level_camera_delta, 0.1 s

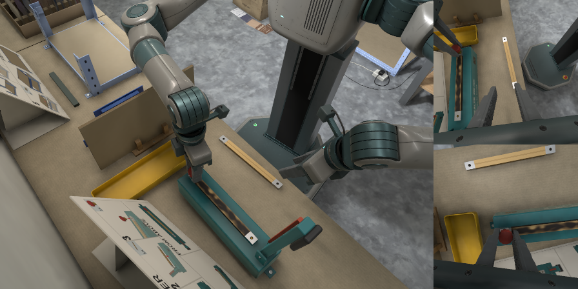R -47 758 439, 0 100 0, 43 0 -90, 28. L 194 678 409, -31 88 36, 76 0 65, 40. Base. Camera 862, 1 82 57, 100 -2 0

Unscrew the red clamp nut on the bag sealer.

R499499500500496500473 L500500500 B500500500
